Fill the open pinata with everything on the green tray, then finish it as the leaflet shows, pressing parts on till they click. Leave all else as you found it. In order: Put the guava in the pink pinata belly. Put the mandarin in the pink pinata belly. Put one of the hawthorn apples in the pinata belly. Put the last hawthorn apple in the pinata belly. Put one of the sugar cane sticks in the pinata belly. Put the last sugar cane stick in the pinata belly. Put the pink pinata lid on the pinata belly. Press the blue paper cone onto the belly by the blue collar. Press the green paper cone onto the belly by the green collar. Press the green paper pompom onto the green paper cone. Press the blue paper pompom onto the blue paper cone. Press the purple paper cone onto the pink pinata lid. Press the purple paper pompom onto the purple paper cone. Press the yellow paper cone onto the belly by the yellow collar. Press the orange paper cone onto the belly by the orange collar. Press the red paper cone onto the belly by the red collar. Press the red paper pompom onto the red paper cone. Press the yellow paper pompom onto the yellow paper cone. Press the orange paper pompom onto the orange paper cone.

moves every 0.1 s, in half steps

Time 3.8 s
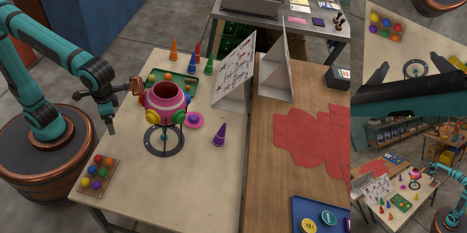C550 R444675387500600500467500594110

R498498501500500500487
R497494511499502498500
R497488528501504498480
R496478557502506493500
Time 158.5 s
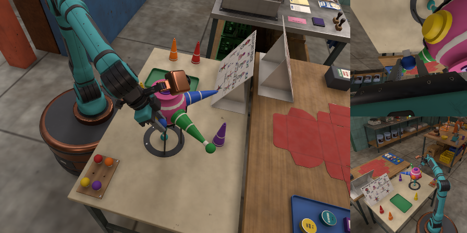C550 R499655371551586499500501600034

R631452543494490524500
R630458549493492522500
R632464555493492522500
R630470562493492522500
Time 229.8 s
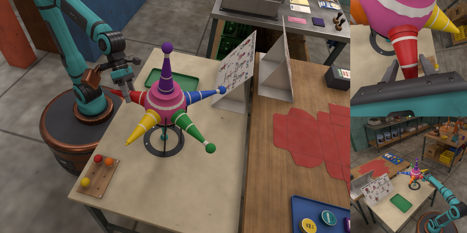C550 R463671413532578446479450416056

R481468521
R470442535502500501503
R461420539503498503497
R448408515510494514500
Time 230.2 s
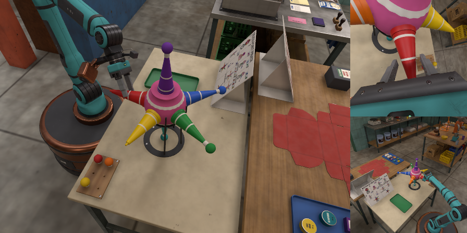C550 R460665417532578446479451416055

R442410484514490523495
R437434446521486532500
R435464424524482537500
R433506410525480539500
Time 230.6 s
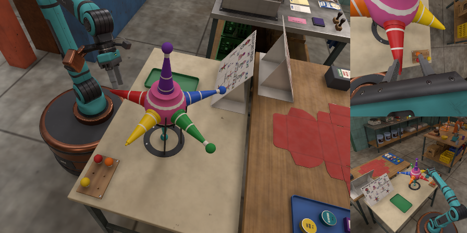C550 R450653413523586455491456411050

R432542404525480539500
R435576407522482538500
R438600413520484538503
R444616419518486537500
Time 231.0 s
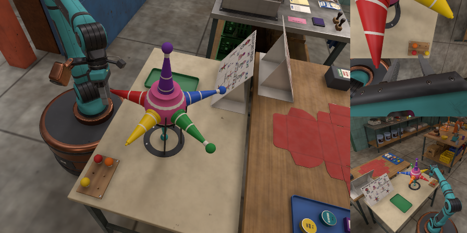C550 R441662399509594468508467406051

R449626429518488537500
R454632433517488535496
R460636440515488535500
R468636440515488535500
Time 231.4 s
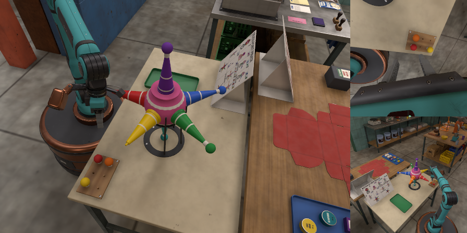C550 R434681388493597477520479404053

R475634442515488535506
R485628442517488535500
R490616445517488533500
R496594453515488527500
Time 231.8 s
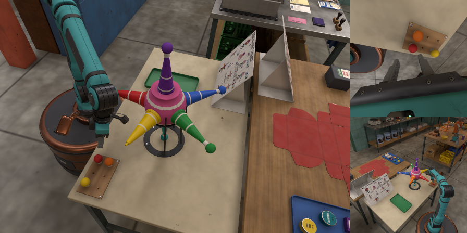C550 R431702379476596485529492405049

R497572464512490522500
R498542478507494513500
hold
hold
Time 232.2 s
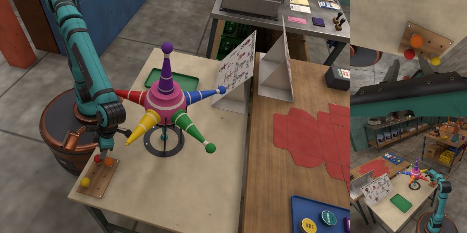C550 R431711374468594489533500406049

R498500501
hold
hold
R489514497
R480530493
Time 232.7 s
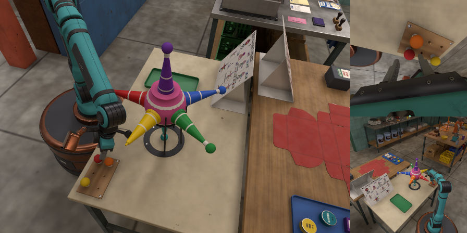C550 R431712374468594489533500406049

R472552489
R470562489
R475558492
R480546495
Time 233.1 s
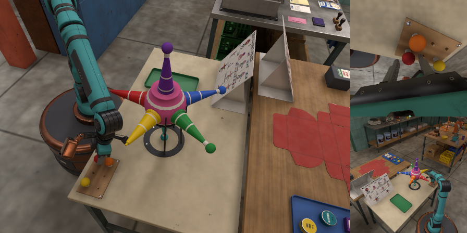C550 R427720372468594489533501406049

hold
hold
R496502501
R498500501500500500460
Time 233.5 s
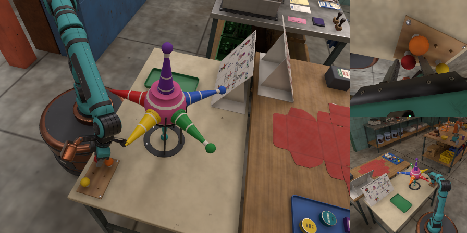C550 R426724372468594489533500406049

R498498501500500500460
R498498501500500500461
hold
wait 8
R499478502
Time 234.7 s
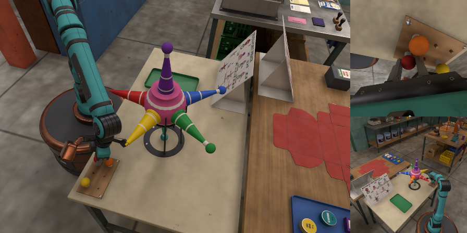C550 R426724372468594489533501406034

R497456505499500498500
R498434517499500488500
R499424529499502480500
R499434535497502474500
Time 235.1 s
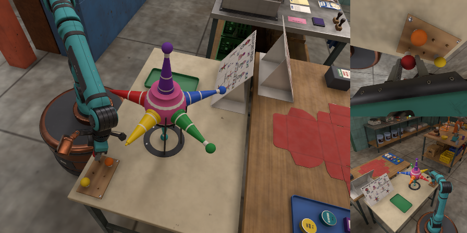C550 R426715374473596489533498406034

R499450535497504474500
R498470525
hold
R498494507501500496500
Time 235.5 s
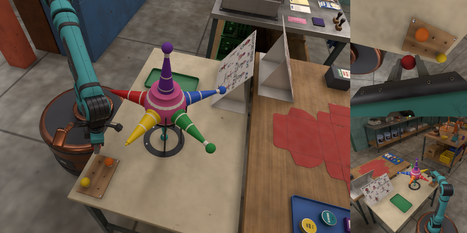C550 R426710378482598488531494405034

hold
hold
hold
R498490509498502494500
R498484517496502486500
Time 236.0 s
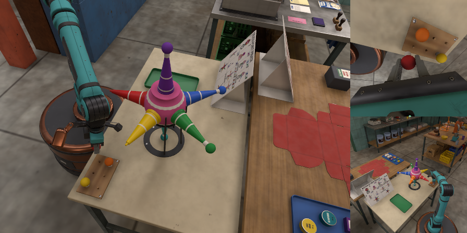C550 R426710378483598489531494405034

R496472532496504476500
R493464545495504466500
R489458554495506458500
R487454563494506454500
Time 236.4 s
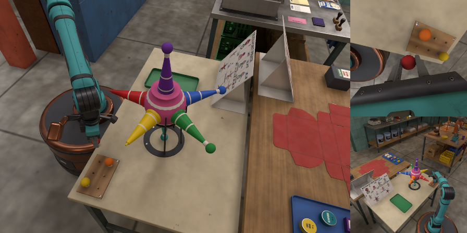C550 R425706384497599487528488405034

R488450565493508450500
R486448568491508451500
R488446565491508451500
R488446565491508451500
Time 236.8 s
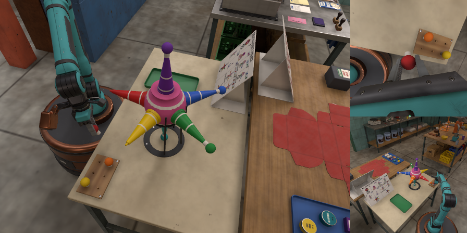C550 R424699394523596483519478404034

R490444565491508451500
R494444564491508451500
R500444562491508451500
R505444559491506451500
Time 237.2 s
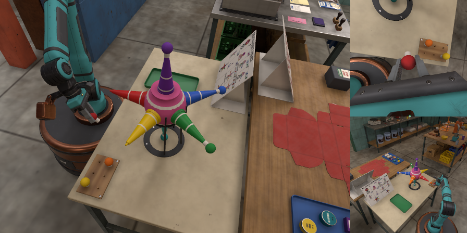C550 R423690404546586477508470405034

R511444557491506449500
R514444554491504449500
R520444553491506449500
R523444550491506451500
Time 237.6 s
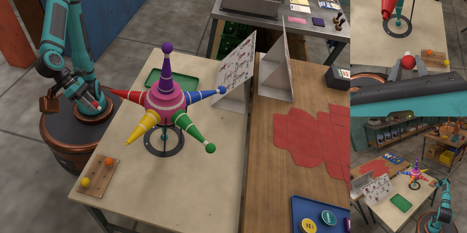C550 R425682413566570472497465406034

R527444547493506450500
R526444545493506450500
R525448541494506452500
R522450538492506454500
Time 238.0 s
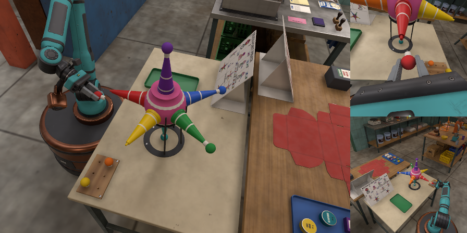C550 R429674420581549467484464408034

R516458529494504462500
R509468520496504470500
R505480511
hold
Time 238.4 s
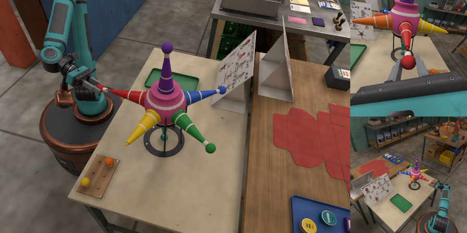C550 R432668424587533464476466409034

R500496500499500496500
hold
hold
hold
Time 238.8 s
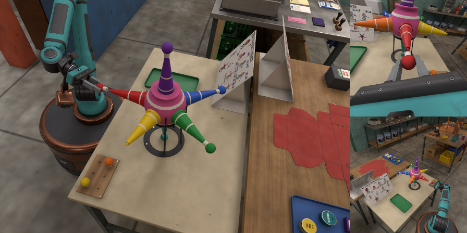C550 R432668424588532464475465409034

hold
hold
R499500498
R499500496
hold
R499500496
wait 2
R507500494
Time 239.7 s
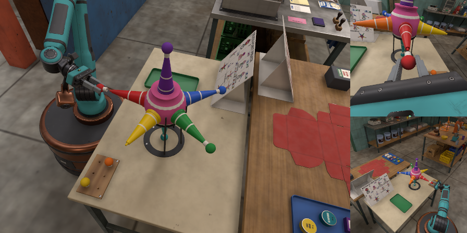C550 R432668424588532464475465409034

R514502492501498502500
R520502491
R522500490
R522498490
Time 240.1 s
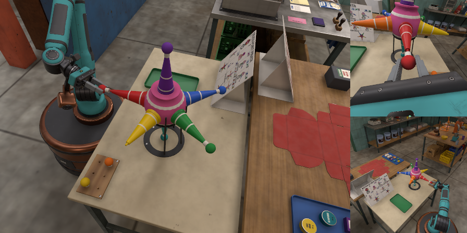C550 R435669423588532465476465409034

R523498492
R521500493
R517500494
hold
